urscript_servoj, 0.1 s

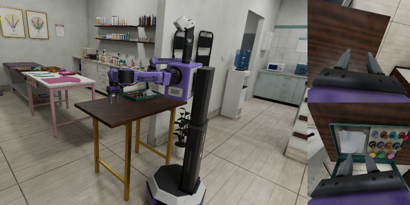R joints 112 67 67 99 -62 -95 62, 545 -379 188, 18 -7 -98, 5 100 -6, 38. L joints 96 61 77 105 -59 -98 58, 495 280 123, 0 0 -100, 28 96 0, 49. Torso joints 771. Base. Camera -396 1362 579, 43 -85 -31, -88 -47 7
servoj([1.9581, 1.1730, 1.1723, 1.7197, -1.0842, -1.6590, 1.0745]) # right
rq_move(153) # right
servoj([1.6820, 1.0678, 1.3404, 1.8368, -1.0317, -1.7180, 1.0054]) # left
rq_move(122) # left
set_torso([0.771])
set_base([0.000, 0.000, 0.0000])

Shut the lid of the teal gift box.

servoj([1.9746, 1.1679, 1.1976, 1.7036, -1.1267, -1.6589, 0.8714]) # right
rq_move(140) # right
